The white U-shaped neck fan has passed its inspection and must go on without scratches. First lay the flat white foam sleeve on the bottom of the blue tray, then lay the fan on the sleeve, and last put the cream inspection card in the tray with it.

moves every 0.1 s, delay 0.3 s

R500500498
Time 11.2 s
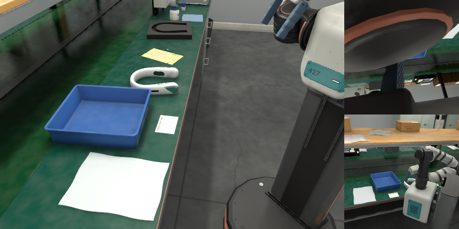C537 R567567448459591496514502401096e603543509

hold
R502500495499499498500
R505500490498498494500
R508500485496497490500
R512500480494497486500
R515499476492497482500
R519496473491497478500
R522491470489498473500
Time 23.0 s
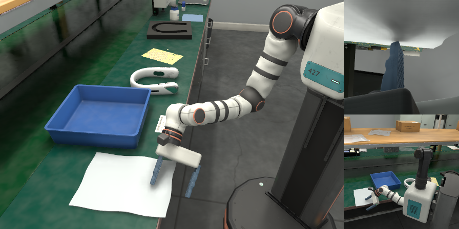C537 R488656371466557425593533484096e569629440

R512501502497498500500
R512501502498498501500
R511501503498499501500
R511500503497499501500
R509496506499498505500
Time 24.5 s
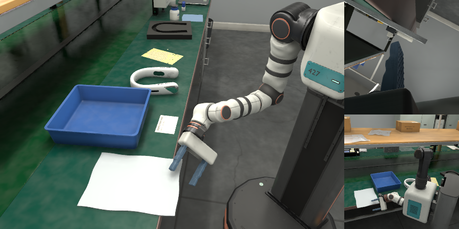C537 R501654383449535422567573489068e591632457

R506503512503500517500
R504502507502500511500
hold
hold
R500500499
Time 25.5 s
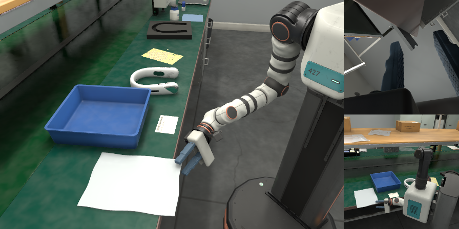C537 R504656391441519422538592494039e594630466

hold
R501500499500500500468
hold
hold
hold
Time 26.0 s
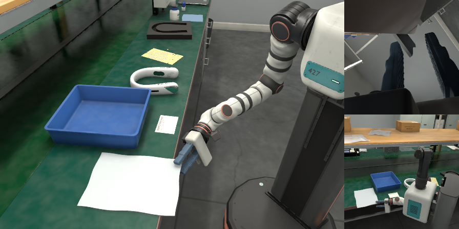C537 R503657391443519420538592495017e592630468

R501506500
R500505500
R499502500
R498498501
R497492501
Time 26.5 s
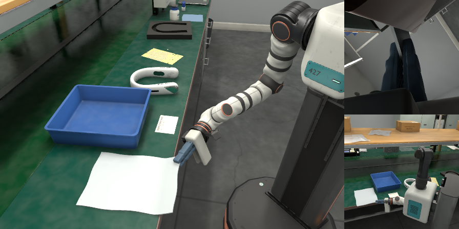C537 R503654391443518420536593495004e591630469

R495484501500500499500
R496484500
hold
hold
hold
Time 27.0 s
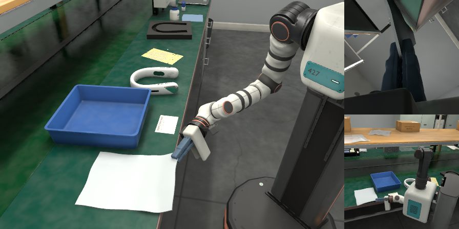C537 R501649392444520420539592495003e590629470

hold
hold
R499500498
hold
hold
hold
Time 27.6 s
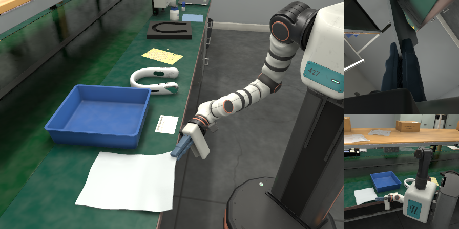C537 R501649391444519420539592495003e590630469

R501499500
R501494500e500493501
R500487499e499486501
R500481499e499481500
R501476499e500479501
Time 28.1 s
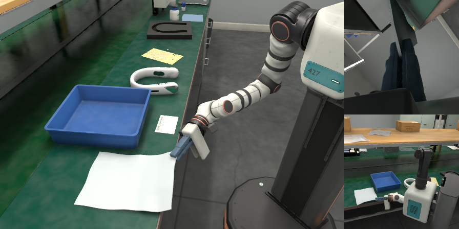C537 R500649391444519420539592495003e590629470

R501474499e500479501
R500477499e500480501
R500480499e499480501
R500481499e500479501
R501479499e500479501
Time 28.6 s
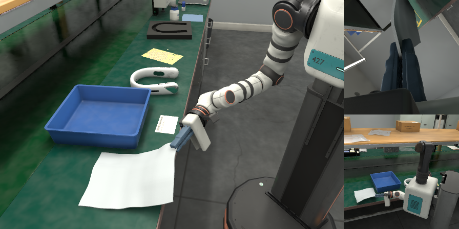C537 R500636391444519420539592495003e590618469

R501479499e500479501
R501480500e499479501
R500480499e499479501
R500480499e499479501
R500479499e499479501
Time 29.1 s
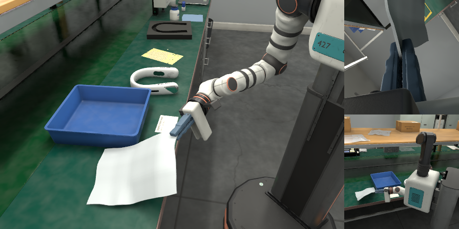C537 R500625391444519420539592495003e590606470

R501481499e500479501
R501486499e499480500
R500493499e499488501
R500498499
hold
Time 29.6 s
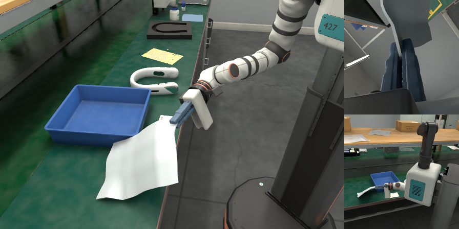C537 R500614391444519420539592495003e590595469

hold
hold
R484485497503497502500
R467472495507495505500
R459468495509495505500
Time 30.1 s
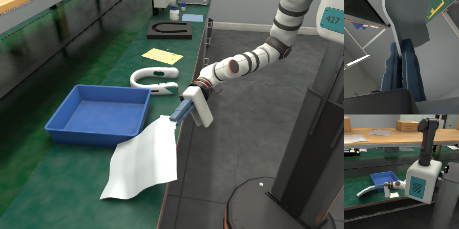C537 R500614391444519420539592495003e590594469

R459468497508496504500
R460467500508497504500
R461466502509499504500
R461467506510500503500
R461468510511500503500
